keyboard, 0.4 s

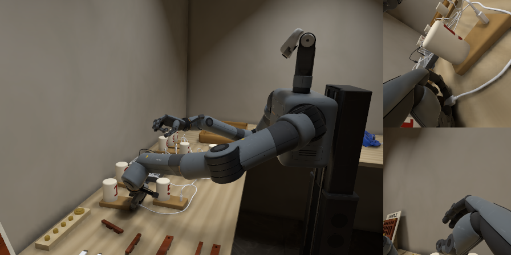R -120 348 1213, -41 37 -84, -81 -57 15, 34, tips 17 22 124, 26 72 125, 6 72 125, -13 40 66. L -203 601 1024, -29 95 13, -18 8 -98, 3, tips 16 -31 107, 25 -57 109, 6 -44 65, -13 -41 58. Base. Camera 607, 1 26 97, 100 -3 0

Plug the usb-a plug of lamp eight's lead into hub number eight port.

L> d2 r47 w2 k2 q4 l1 x3 thumb 0 6 3 index 1 -6 3 ring 0 -1 -1
